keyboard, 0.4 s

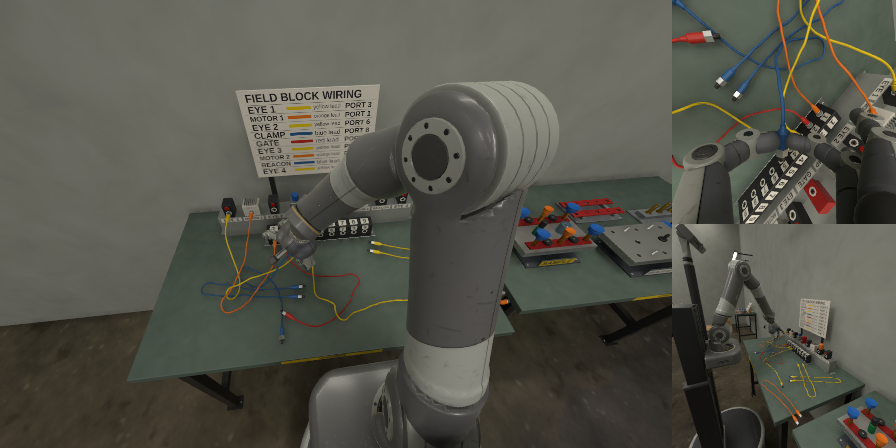R -138 663 497, -28 90 34, -66 -43 61, 5, tips 0 -17 157, 30 94 176, 0 12 159, -30 96 176. Base. Head -8 47. Camera 814, 0 73 68, 100 0 0

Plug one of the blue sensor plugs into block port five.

> d23 f23 w21 i1 q14 j2 x5
